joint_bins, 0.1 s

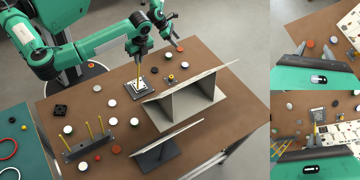R joints 96 16 -84 83 -85 99 -93, 620 -10 276, -1 -1 -100, 33 94 -1, 9. L joints 95 63 -121 121 31 -70 -74, 584 380 83, 61 30 -73, 46 -89 3, 64. Torso joints 605. Camera 1061 -548 1080, -36 42 -83, 76 65 0

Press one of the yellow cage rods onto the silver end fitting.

128 121 127 121 127 127 128 0 126 131 126 128 120 134 125 149 128
